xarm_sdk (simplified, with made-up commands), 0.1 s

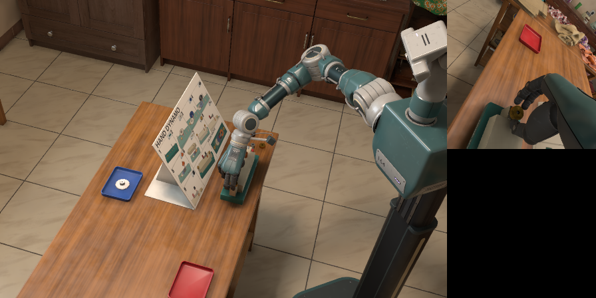R 388 -359 90, -1 -2 -100, 73 69 -2, 25, tips 15 27 124, 24 67 126, 6 67 125, -10 42 57, -22 41 51. Base. Camera 969 752 1481, -31 -64 -70, -92 38 6
arm.set_servo_cartesian([388.3, -359.0, 89.8, -179.0, 0.4, 133.5])
arm.set_gripper_position(221)
arm.move_thumb(15.2, 27.2, 123.6)
arm.move_index(24.4, 67.3, 125.5)
arm.move_middle(5.8, 67.0, 125.2)
arm.move_ring(-9.7, 41.9, 56.8)
arm.move_little(-22.2, 41.2, 51.5)
base.move(0.0, 0.0, 0.0)

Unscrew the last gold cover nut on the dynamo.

arm.set_servo_cartesian([389.1, -356.9, 89.6, -179.7, 0.6, 117.2])
arm.set_gripper_position(213)
arm.move_thumb(15.4, 27.5, 124.0)
arm.move_index(24.4, 66.8, 125.4)
arm.move_middle(5.8, 67.1, 125.2)
arm.move_ring(-9.8, 41.5, 57.8)
arm.move_little(-21.6, 40.4, 52.5)
base.move(0.0, 0.1, 0.0)
